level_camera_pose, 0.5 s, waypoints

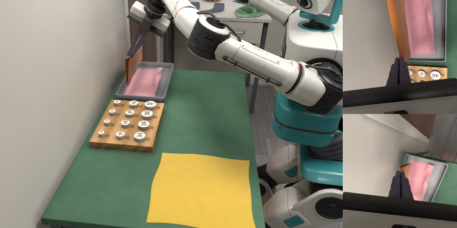R -113 441 1268, -49 87 -2, 87 49 -10, 2. L -137 442 1061, -47 87 14, 87 48 -11, 2. Base. Camera 1468, 0 55 83, 100 0 0
R472610567451587498587549490002 L466610515453587514587548489002 B500500500

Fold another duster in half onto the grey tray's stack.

R471610567450587498586549490000 L465610515452587513586549489000
